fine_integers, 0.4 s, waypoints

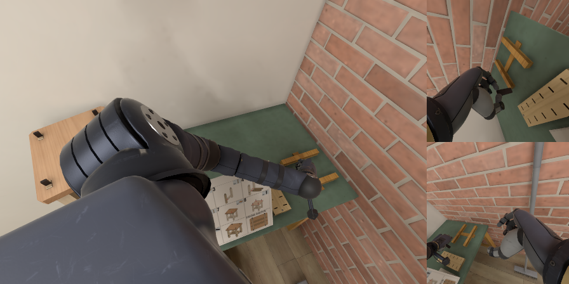R 476 -212 378, 16 74 -65, 98 -22 0, 37, tips 15 11 124, 15 82 126, 6 44 74, -10 41 66, -21 39 60. L 548 213 137, 4 63 -78, -98 18 9, 3, tips 17 -33 107, 18 -59 108, 6 -43 68, -10 -41 60, -21 -40 55. Base. Head 58 54. Camera 89 62 846, 31 50 -81, 85 -52 0
47629,-21233,37832,-19209,-15381,-8784,3710,1485,1095,12428,1536,8246,12555,611,4364,7392,-951,4056,6582,-2096,3891,5979,54798,21337,13668,-16330,20266,6761,335,1721,-3287,10663,1817,-5896,10809,638,-4349,6755,-975,-4147,5986,-2150,-4011,5453,0,0,0,10202,9421

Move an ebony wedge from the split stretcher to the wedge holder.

47623,-21226,37845,-19205,-15382,-8790,3687,1502,1055,12430,1533,8228,12554,613,4383,7322,-954,4063,6585,-2073,3883,5979,51580,20875,10084,-15169,18562,8157,0,1746,-3503,10498,1834,-5573,10670,635,-4349,6766,-984,-4158,5984,-2116,-4005,5463,-13,2,0,10173,9420
